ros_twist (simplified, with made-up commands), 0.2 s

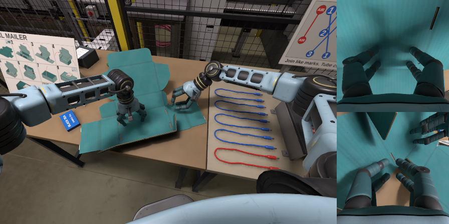R 518 -170 46, 7 68 -73, 46 63 63, 12, tips 19 -15 131, 19 14 131, -19 15 131, -19 -14 131. L 511 32 17, 0 0 -100, 0 100 0, 62, tips 19 41 131, 19 -37 130, -19 -36 131, -19 40 131. Base. Camera 119 -21 567, 56 -16 -81, -28 -96 0

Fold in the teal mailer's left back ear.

right_twist: {linear: {x: 0.002, y: 0.000, z: 0.004}, angular: {x: -0.05, y: -0.03, z: 0.04}}
right_gripper: {position: 0.020}
right_thumb: {thumb_x: 0.000, thumb_y: -0.031, thumb_z: 0.000}
right_index: {index_x: 0.000, index_y: 0.037, index_z: 0.000}
right_middle: {middle_x: 0.000, middle_y: 0.026, middle_z: 0.000}
right_ring: {ring_x: 0.000, ring_y: -0.033, ring_z: 0.001}
left_twist: {linear: {x: 0.008, y: 0.006, z: 0.134}, angular: {x: -0.03, y: 0.01, z: 0.01}}
left_gripper: {position: 0.070}
left_thumb: {thumb_x: 0.000, thumb_y: 0.009, thumb_z: 0.000}
left_index: {index_x: 0.000, index_y: -0.008, index_z: -0.004}
left_middle: {middle_x: 0.000, middle_y: -0.011, middle_z: -0.001}
left_ring: {ring_x: 0.000, ring_y: 0.007, ring_z: 0.000}
cmd_vel: {linear: {x: 0.000, y: 0.000}, angular: {z: 0.00}}
